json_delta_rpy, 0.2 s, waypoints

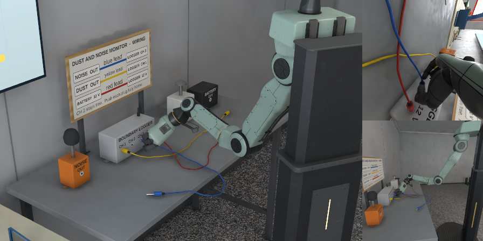R 691 312 49, 73 35 -58, -57 78 -26, 11, tips 23 34 129, 25 74 130, 8 54 76, -14 52 67. Base. Camera -1298 892 1120, 85 -31 -42, -35 -94 0

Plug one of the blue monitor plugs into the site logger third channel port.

{"arm": {"position": {"x": -2.4, "y": -2.5, "z": -0.7}, "rotation": {"roll": 0.0, "pitch": 0.1, "yaw": -0.2}, "grip": 0.00, "thumb": {"thumb_x": -0.8, "thumb_y": 6.2, "thumb_z": 0.1}, "index": {"index_x": 0.0, "index_y": -9.3, "index_z": 0.1}, "middle": {"middle_x": 0.0, "middle_y": -1.7, "middle_z": 13.3}, "ring": {"ring_x": 0.0, "ring_y": -3.6, "ring_z": 12.4}}, "base": {"forward": 0.3, "left": 0.0, "turn_left": -0.1}}
